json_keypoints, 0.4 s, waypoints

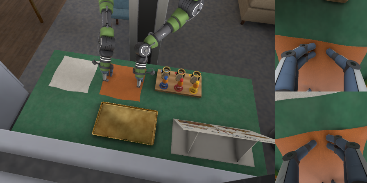R 359 -172 17, -1 0 -100, -100 8 1, 23, tips 0 -20 146, 12 20 147, -12 20 147. L 363 29 17, -1 0 -100, 100 3 -1, 25, tips 0 21 145, 12 -21 146, -12 -20 147. Base. Camera 980 108 979, -50 -7 -86, -18 98 2
{"right": {"points": [359.6, -172.5, 137.2, 380.0, -173.8, 17.1, 337.1, -170.5, 17.4], "thumb": [0.0, -20.0, 145.7], "index": [11.5, 19.9, 146.8], "middle": [-11.5, 20.3, 147.0]}, "left": {"points": [364.0, 29.0, 136.8, 385.2, 29.8, 16.6, 340.5, 28.6, 17.0], "thumb": [0.0, 20.9, 145.2], "index": [11.5, -21.4, 146.5], "middle": [-11.5, -20.4, 146.5]}, "base": [0.0, 0.0, 0.000]}

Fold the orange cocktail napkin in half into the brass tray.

{"right": {"points": [359.2, -172.7, 132.9, 371.8, -173.7, 12.8, 343.8, -171.7, 13.1], "thumb": [0.0, -11.9, 145.8], "index": [11.5, 11.9, 146.9], "middle": [-11.5, 13.3, 147.1]}, "left": {"points": [364.5, 29.5, 132.4, 374.8, 30.1, 12.3, 351.5, 29.4, 12.5], "thumb": [0.0, 14.7, 145.3], "index": [11.5, -14.9, 146.5], "middle": [-11.5, -14.2, 146.6]}, "base": [0.0, -0.1, 0.000]}
